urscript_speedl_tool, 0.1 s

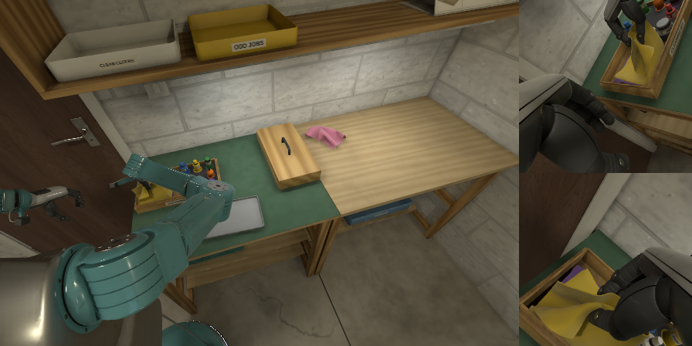R -472 693 572, -11 99 -5, -36 0 93, 0, tips 16 41 123, 21 55 125, 4 53 123. L -658 631 425, 1 100 0, -31 1 -95, 38, tips 15 -20 124, 21 -74 125, 4 -73 125. Base. Camera 1609, -4 75 66, 100 6 0

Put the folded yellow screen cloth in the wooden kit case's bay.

speedl(in_tool([-0.011, 0.047, 0.048, 0.01, -0.04, 0.08]), a=5) # right
rq_move(255) # right
set_thumb([0.000, 0.000, 0.000]) # right
set_index([0.000, 0.000, 0.000]) # right
set_middle([0.000, 0.000, 0.000]) # right
speedl(in_tool([0.000, 0.000, 0.000, 0.00, 0.00, 0.00]), a=5) # left
rq_move(154) # left
set_thumb([0.000, 0.000, 0.000]) # left
set_index([0.000, 0.000, 0.000]) # left
set_middle([0.000, 0.000, 0.000]) # left
set_base([0.000, 0.000, 0.00])
